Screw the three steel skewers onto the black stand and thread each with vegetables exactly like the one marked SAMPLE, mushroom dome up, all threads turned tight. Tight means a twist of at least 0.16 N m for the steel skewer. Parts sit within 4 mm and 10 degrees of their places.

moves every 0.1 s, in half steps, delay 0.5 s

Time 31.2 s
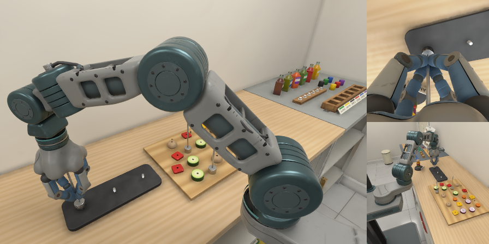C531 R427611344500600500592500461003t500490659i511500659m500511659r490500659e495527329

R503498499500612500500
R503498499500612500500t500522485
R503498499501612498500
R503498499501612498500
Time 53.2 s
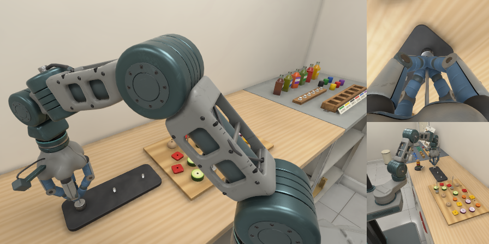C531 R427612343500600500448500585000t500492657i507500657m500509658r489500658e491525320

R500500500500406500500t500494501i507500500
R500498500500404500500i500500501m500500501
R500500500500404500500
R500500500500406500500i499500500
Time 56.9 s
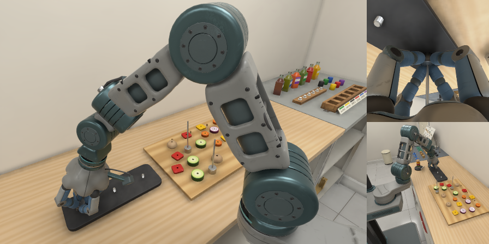C531 R428621344459591502432471433014t500480656i519500655m500513653r486500653e508515327

Ri479499487m502475482r523498486
R498506506500506500500i481498488m501475481r524498485
Ri484498491m501475481r524498485
Ri484498492m501475481r524498485
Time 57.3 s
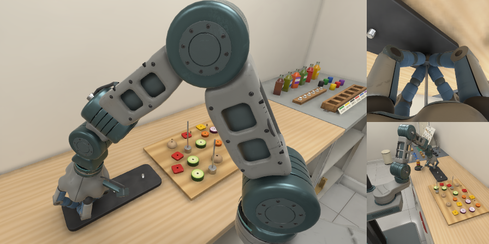C531 R428621343461591512418471451013t500481655i515500653m500513653r484500654e507514321

Rt500509496i492499496m501486491r513499493
Rt500499500i500500499m500500501r500500499
Rt500498500i502500500m500502500r498500500
Rt500496500i504500500m500504500r496500500
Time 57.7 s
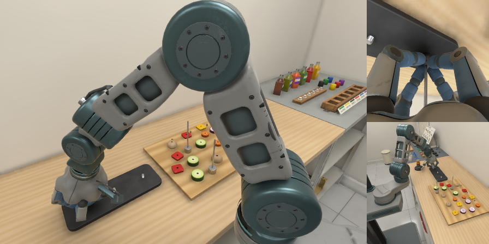C531 R428620342462591516413471461012t500481654i512500651m500513653r483500655e506514318

hold
Rr496500501
Rm500503501r495500502
Rt500502500i501500501
R498496506m500501500r494500503
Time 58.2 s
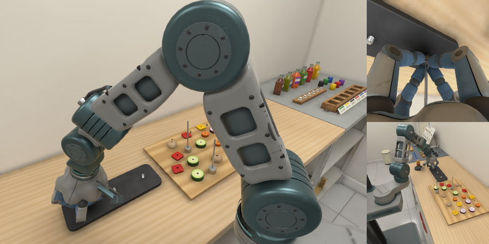C531 R428620342462591516413471461015t500479654i514500651m500513653r483500654e506514318

R498482506r493500503
R499456504496502494500i500500501r496500502
R497428503493502485500i499500500r500500499
R495412502488504474500t500497501i504500502m500506502r498500500
R493406502485504467500t500495502i508500504m500508503r496500501
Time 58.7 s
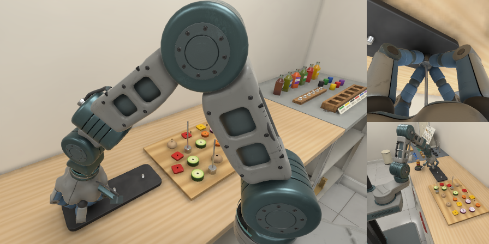C531 R428621343462591516412471461021t500478655i516500651m500517654r482500654e506515318

R494408504483504466500t500494502i509500504m500509503
R498414506485504467500t500496502i507500504m500506503
R510430512487498472500i505500502m500504502r498500501
R528452523492488480500
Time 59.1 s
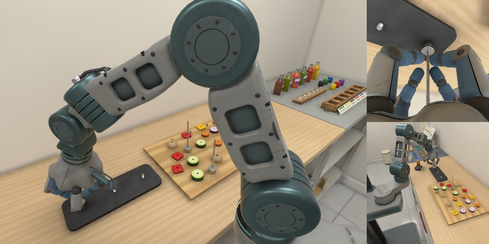C531 R428609343469594514410476464020t500479655i517500652m500517653r477500656e508513318

R549472541496476488500t500502499i497500499m500497499r503500499
R565488554498468495500t500509496i485500494m500486494r514500494
R573496561499464497500t500504499i494500498m500494498r506500498
R577498563500462500500t500510496i485500493m500484493r516500493
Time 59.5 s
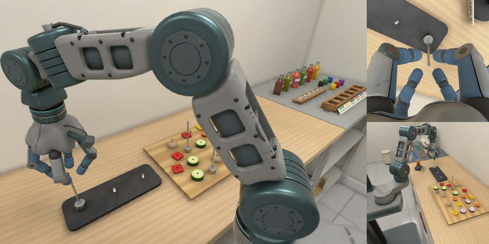C531 R428591344493600503406494468035t500473657i526500657m500526657r473500657e502517321

R578498561500460500500t500497502i506500503m500506503r494500503
R579500563500460500500t500502499i496500499m500496499r504500499
R579500563501462498500t500494503i510500505m500510505r490500505
R579500563501462498500t500497502
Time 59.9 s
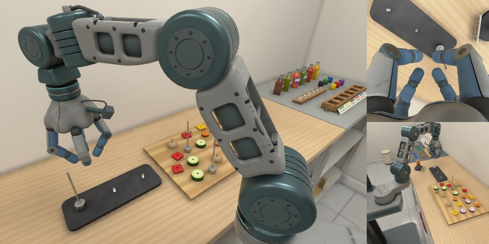C531 R439586353500600500413500450024t500477655i520500655m500521655r479500655e504517326

R577498563501462498500
R579498563500462500500
R579500563500460500500
R577500563500460500500
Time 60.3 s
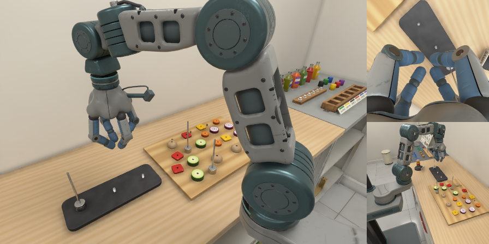C531 R456586367499600500431500427020t500479655i517500654m500518654r482500654e518512332

R577500563501462498500
R579500563501462498500
R577500563500462500500
R575498562500462500500
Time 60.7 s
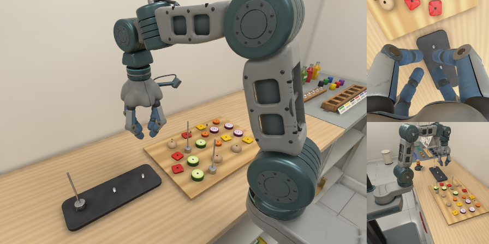C531 R473585380499600500455500411030t500476657i524500657m500524657r476500657e529510337

R562500551501468498500
R544500536501478498500
R525500520500488500500
hold
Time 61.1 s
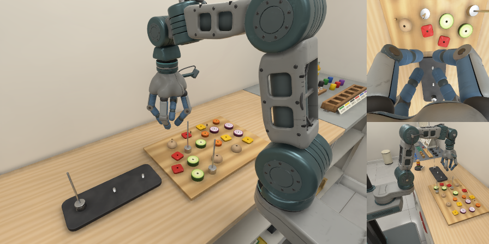C531 R490585394500600500483500401030t500476657i524500657m500524657r476500657e539509342

hold
hold
hold
hold
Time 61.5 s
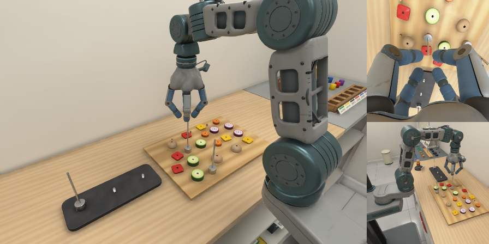C531 R501585404500600500504500400030t500476657i524500657m500524657r476500657e545509347

R500512500
R500530500
R502556501
R499576502t500505500i495500500m500495500r505500500
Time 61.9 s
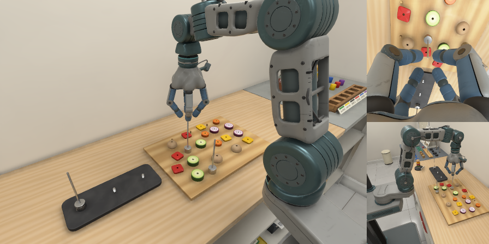C531 R502585404500600500504500400030t500476657i524500657m500524657r476500657e546510348

R500586500
R500584500t500505500m500495500r505500500
R501562498t500502500
R501538498t500506497i491500496m500491496r509500496
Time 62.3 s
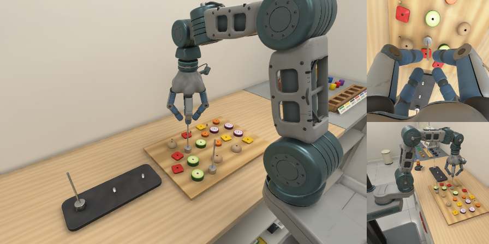C531 R502590404500600500504500400030t500476657i524500657m500524657r476500657e546510348

R500518500t500502500i497500500m500498500r502500500
Rt500506497i490500495m500490495r510500495
Rt500511494i483500490m500482490r517500490
Rt500501500i499500500m500498500r502500500
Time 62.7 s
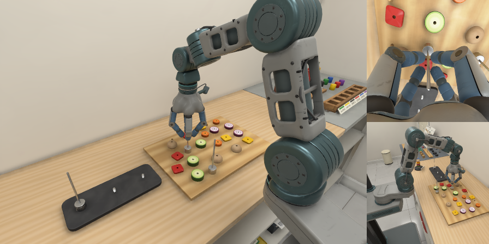C531 R502608404500600499504499400020t500481657i520500657m500520658r480500657e543512352

Rt500504498i493500496m500493496r508500496
Rt500511494i482500489m500483489r519500489
Rt500517490i474500482m500475482r526500482
R500498500t500515491i476500483
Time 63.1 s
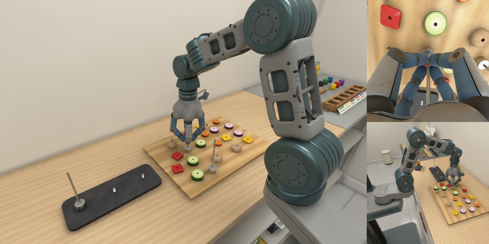C531 R502611404500600500504500400008t500486655i513500655m500513655r487500655e542513354

R500492500m500478484r523500483
R500484500
R500468500
R500458500
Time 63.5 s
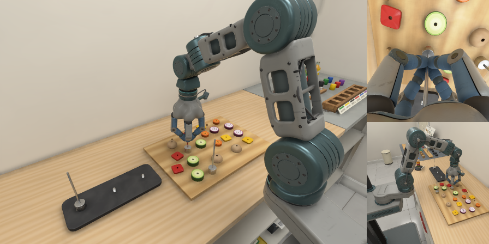C531 R502611404500600500504500400000t500489654i509500653m500508653r491500653e542513354

R501460498
R500470500
R500484500
hold
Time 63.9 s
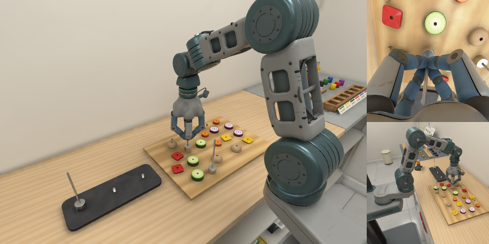C531 R502609404500600500504500400000t500489654i509500653m500507652r491500653e542512353

hold
R490498492500494500500
R479496482500488500500
R459494466500480500500e479498482
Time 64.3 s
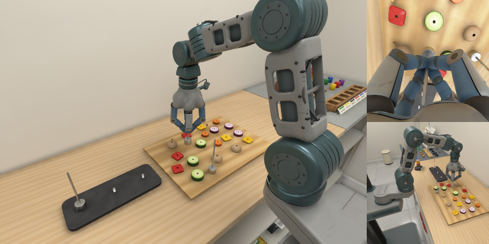C531 R502601404500600500504500400000t500489654i509500653m500507652r491500653e544511351

R444492454500472500500
R435490446501468498500
R432490443500466500500m500479485r524500482
R432490443500464500500
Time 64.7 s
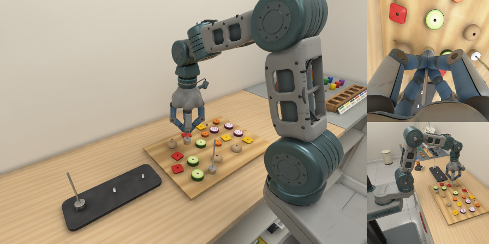C531 R501601403500600500507500400000t500489654i509500653m500507652r491500653e544511351

R432490443500464500500
R430490442500466500500
R430490442499466502500
R432490443499464502500
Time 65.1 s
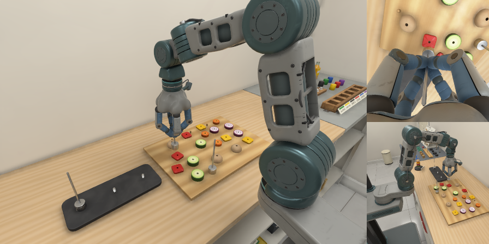C531 R489599393500600500528500404000t500490654i509500653m500507652r491500653e539511346

R432490441500464500500
R432490443500466500500
R432490443500466500500
R435492446500466500500
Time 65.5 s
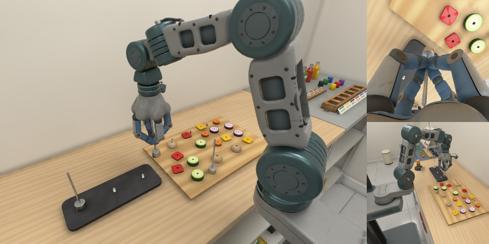C531 R474597381500600500552500414000t500490654i509500653m500507652r491500653e532511342

R438492447500470500500
R452492461499478502500
R472494477499486502500
R488498491499492502500
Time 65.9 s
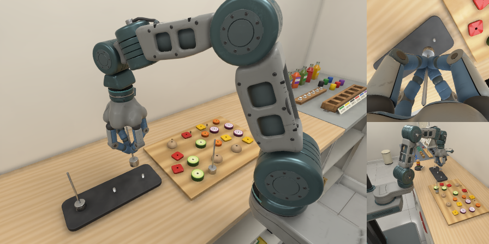C531 R459595368500600500572500431000t500490654i509500653m500507652r491500653e523513338

hold
hold
hold
hold
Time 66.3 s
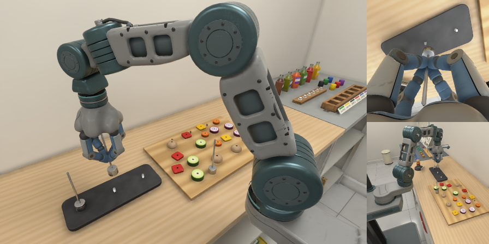C531 R447593358500600500585500447000t500490654i509500653m500507652r491500653e515515335

Ri476499483m500480486r524499482
R500504500
R500516500
R500534500
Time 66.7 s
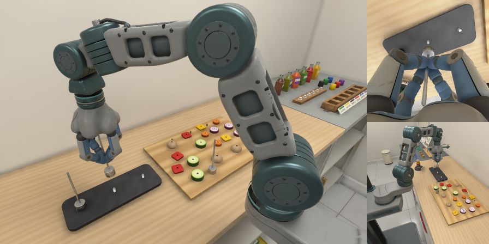C531 R446593358500600500586500449000t500490654i509500653m500507652r491500653e514516334

R500552500
R500554500
R500544500
R500532500
R502522501
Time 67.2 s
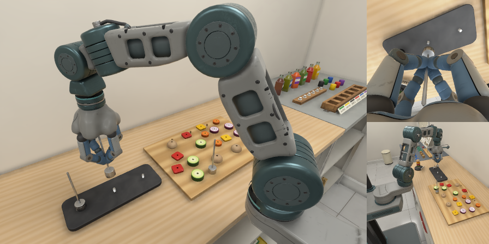C531 R446595358499600500586501449000t500490654i509500653m500507653r491500653e514516335

R502516501500500500500
R503514499
R501510498i476499483r524499482
R500504500i476499483r524499482
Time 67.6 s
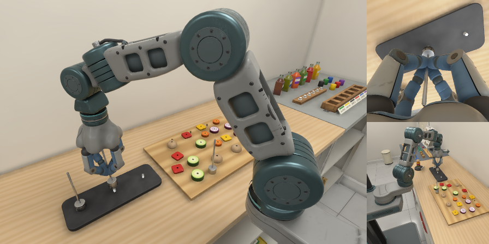C531 R446606358500600500586500449000t500490654i509500653m500507653r491500653e511518336

Rt500514491i476499483r524499482
Ri476499483r524499482
Ri476499483r524499482
R500502500500516500500i476499483r524499482
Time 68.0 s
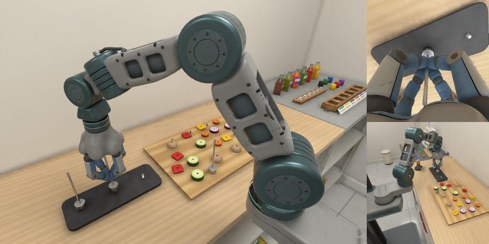C531 R446610358500600500586500449000t500490654i509500653m500507653r491500653e510519336

R500502500500542500500i476499483r524499482
R499502502500570500500i476499483r524499482
R499502502500594500500i476499482r524499481
R499502502500608500500i476499482r524499481
R499502502501612498500i476499482r524499481
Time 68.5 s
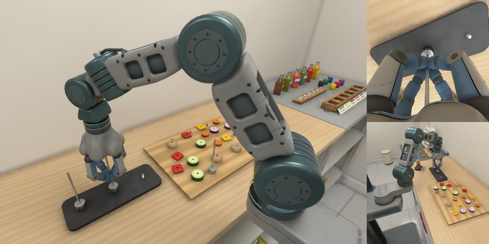C531 R446610358500600500586500449000t500490653i509500653m500508653r492500653e510519336

R499502502499612497500i476499482r524499482
R500502500498614499500i476499482r524499482
R502502501500614500500i476499482r524499482
R502502501500612500500i476499482r524499482
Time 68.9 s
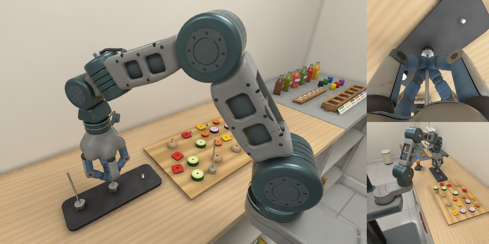C531 R446610357499600500553500415000t500490653i509500653m500508653r492500653e510518335

R502502501500612500500i476499482r524499482
R502502501498612499500i476499482r524499482
R502502501498612499500i476499482r524499482
R503502499501612498500i476499482r524499482
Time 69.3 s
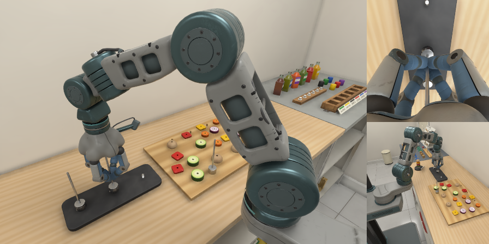C531 R446610357500600500474500404000t500490653i509500653m500507653r492500653e508517333

R503502499501612498500i476499482r524499482
R503502499498610499500i476499482r524499482
R503502499497610501500i476499482r524499482e492500482
R503502497500612500500i476499482r524499482
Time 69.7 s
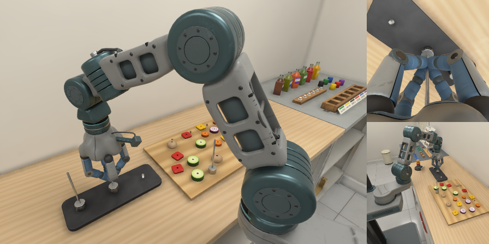C531 R446610358499600500411499455000t500490653i509500653m500508653r492500653e507517331

R503502497501612498500i476499482r524499482
R503502497500610500500i476499482r524499482
R501502496500612500500i476499482r524499482
R501502496500612500500i476499482r524499482
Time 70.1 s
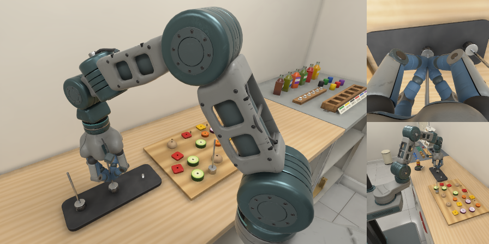C531 R446610358500600500406500535000t500490653i509500653m500508653r492500653e506517329

R501502496500610500500i476499482r524499482
R501502496500610500500i476499482r524499482
R499502497500612500500i476499482r524499482
R499502497500612500500i476499482r524499482
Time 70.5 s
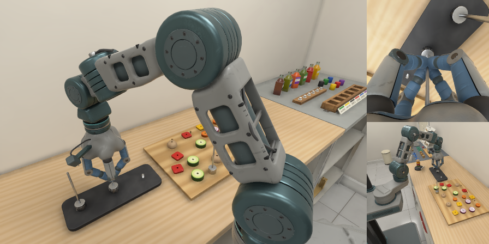C531 R446610358500600500462500593000t500490653i509500653m500508653r492500653e504517325

R499502497500612500500i476499482r524499482
R499502497500610500500i476499482r524499482
R499502497500600500500i476499482r524499482
R498502499500584500500i476499482r524499482
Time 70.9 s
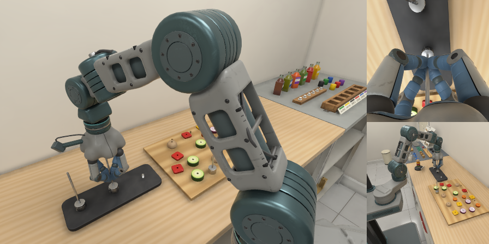C531 R446610358500600500543500590000t500490653i509500653m500508653r492500653e503517323

R498502499500542500500t500507496i487499492m500490494r513499492
R498502499500484500500t500501500i501500500m500501500r501500500
R498502499500436500500t500498500i502500500m500502500r498500500
R498504499500406500500t500497500i502500500m500502500r497500500
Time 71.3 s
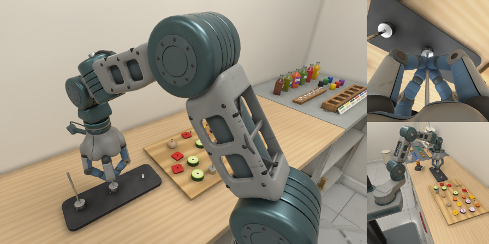C531 R447610358500600500596500529000t500490653i509500653m500508653r492500653e502518321

R498504499500390500500
R500500500500386500500t500499500
R500498500500388500500
R500500500500388500500
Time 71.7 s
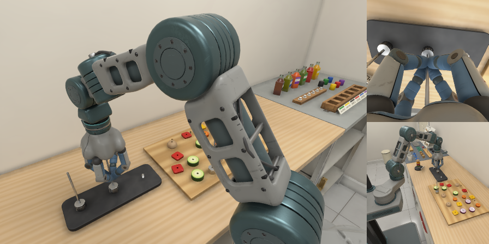C531 R446610358500600500600500500000t500489654i510500653m500509653r491500653e502518320

R500500500500388500500m500499499
R500500500500388500500
R500500500500388500500t500497502i504500502m500504502r496500502
R500500500500388500500t500495503i506500503m500506503r494500503
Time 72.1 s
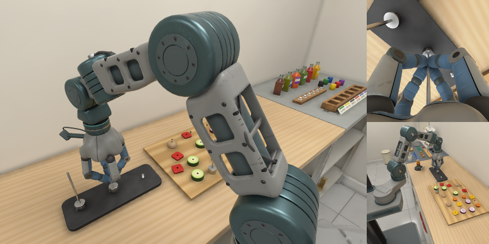C531 R446611358500600500573500569006t500487654i512500654m500511654r488500653e503518322

R500500500498390499500t500494503i507500503m500507503r493500503
R502500501498390499500m500506502
R502500501500388500500t500497501i503500501r497500501
R500498500500388500500i502500501r498500501
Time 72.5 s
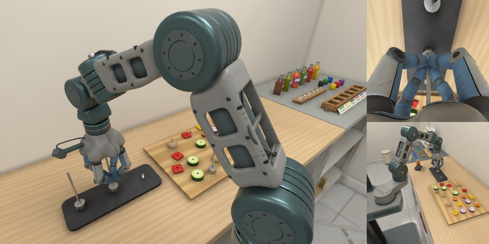C531 R446611358500600500498500600007t500487654i513500654m500512654r487500654e504517324

R500498500500388500500
R500500500500388500500
R500500500500390500500
R500500500500390500500
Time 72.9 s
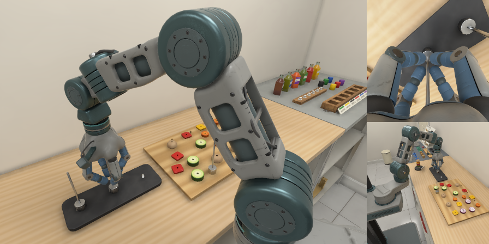C531 R446611358500600500425500566019t500481657i519500656m500518657r481500657e505517327

R500500500500388500500
R500500500500388500500
R500500500500388500500
R500500500500388500500
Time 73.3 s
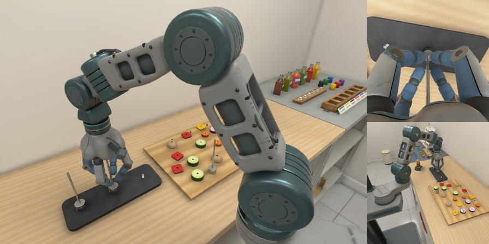C531 R446611358500600500401500488022t500479657i520500657m500520657r480500657e507517330

R500500500500390500500
R500500500500390500500
R500500500500388500500
R502500501500388500500
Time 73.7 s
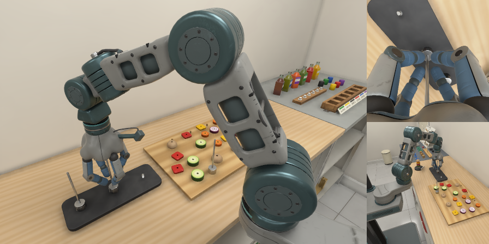C531 R446611358500600500442500419022t500479657i520500657m500520657r480500657e508517333

R502500501500398500500t500505500i495500500m500496500r505500500
R500500500499416502500
R500500500499444502500t500505500i495500500m500496500r505500500
R500500500500474500500t500505500i495500500m500496500r505500500
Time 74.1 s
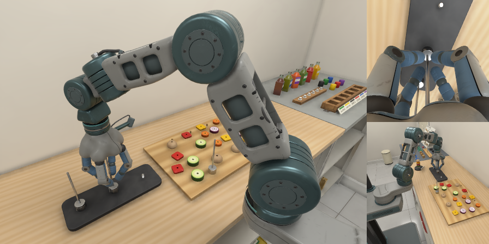C531 R446611358500600500521500402022t500479657i520500657m500520657r480500657e509518335

Rt500505500i495500500m500496500r505500500
Rt500505500i495500500m500496500r505500500
Rt500505500i495500500m500496500r505500500
Rt500506500i495500500m500496500r506500500
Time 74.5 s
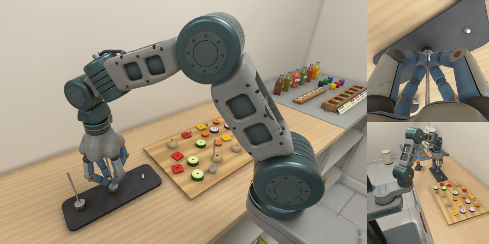C531 R446611358500600500581500442016t500483657i517500657m500518657r482500658e510519337

R500500500500516500500t500501499i499500499m500495500r507500499
R500500500500542500500m500494500r506500499
R503500499500570500500t500499499m500493499r502500498
R502500501500594500500t500508497i490500496m500491495r511500494
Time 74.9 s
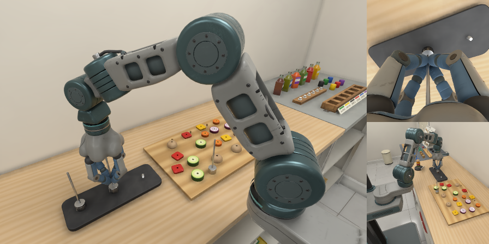C531 R446611358500600500588500452007t500488658i512500658m500514657r487500658e510519337

R502500501500608500500t500517491i477500487m500481487r523500485e490494486
R500500500500612500500t500525485i467500477m500470477r534500475
R501498498500612500500t500525484i466500475m500468475r536500472
R500498500500612500500
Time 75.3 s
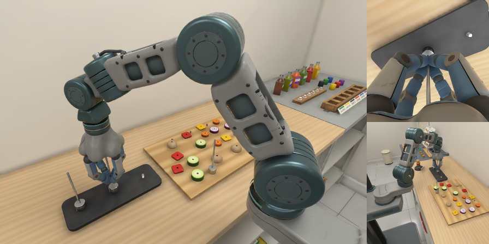C531 R446611358500600500580500440004t500489658i512500658m500512659r490500659e510519337

R501498498500612500500
R501498498500612500500
R501498498500610500500
R501498498498610499500
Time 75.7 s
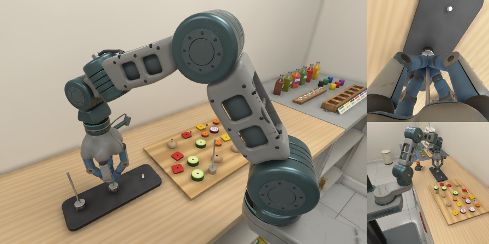C531 R446611358500600500517500401000t500491658i509500657m500509657r491500658e509518334

R501498498498612499500
R501498498500612500500
R501498498500612500500
R501498498500612500500
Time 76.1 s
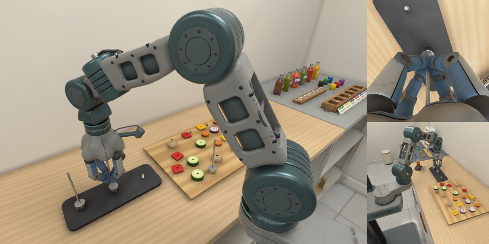C531 R446611358499600500438500421000t500491657i509500657m500509657r492500658e508517332

R501498498498612499500
R501498498500612500500
R501498498500612500500
R501498498500612500500
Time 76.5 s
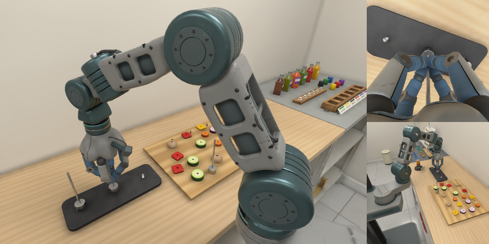C531 R446611358500600500400500493000t500491657i509500657m500509657r492500658e506517330

R501498498500612500500
R501498498500610500500
R501498498500610500500
R501498498500612500500
